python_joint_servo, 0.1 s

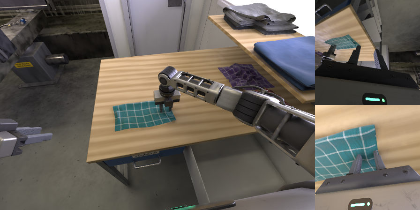R joints 53 18 -68 67 55 -83 43, 500 -111 814, 0 0 -100, 3 -100 0, 35. L joints 93 101 -115 131 74 -38 -1, 354 321 966, 48 -31 -82, 55 84 0, 40. Torso joints 482. Base. Head -9 52. Camera 114 -11 1348, 61 -9 -78, -15 -99 0
right.servo_j([0.921, 0.319, -1.195, 1.172, 0.951, -1.453, 0.745])
right.gripper.move(0.035)
left.servo_j([1.616, 1.755, -2.015, 2.286, 1.295, -0.666, -0.009])
left.gripper.move(0.040)
torso.move(0.482)
base.move(0.000, 0.000, 0.000)
head.move(-0.152, 0.902)

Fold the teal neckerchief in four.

right.servo_j([0.916, 0.315, -1.197, 1.159, 0.948, -1.441, 0.740])
right.gripper.move(0.031)
left.servo_j([1.617, 1.752, -2.014, 2.284, 1.298, -0.668, -0.009])
head.move(-0.153, 0.902)
